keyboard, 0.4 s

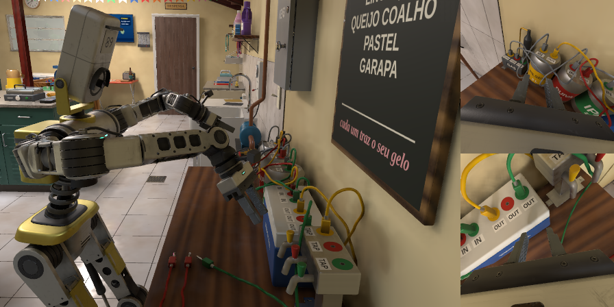R 78 382 780, 55 82 -18, -39 6 -92, 38. L 2 299 1355, 81 48 34, 39 -1 -92, 32. Base. Camera 553, 1 28 96, 100 -2 0

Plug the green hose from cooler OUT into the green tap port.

R> a58 f24 w10 i8 e5 j14
